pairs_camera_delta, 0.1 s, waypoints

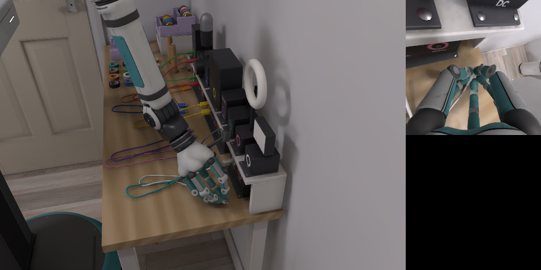R 41 149 873, 56 82 15, -72 57 -40, 13, tips 0 -14 147, 13 -4 147, 8 11 147, -7 13 147, -14 -6 147. Base. Camera 682, -2 -80 -60

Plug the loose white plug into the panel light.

position x=-1 y=+0 z=+14 rotation rx=-0.4 ry=-9.7 rz=-7.1 grip=-4 thumb thumb_x=+0 thumb_y=+0 thumb_z=+0 index index_x=+0 index_y=+0 index_z=+0 middle middle_x=+0 middle_y=+0 middle_z=+0 ring ring_x=-2 ring_y=-19 ring_z=-8 little little_x=+9 little_y=+17 little_z=-8
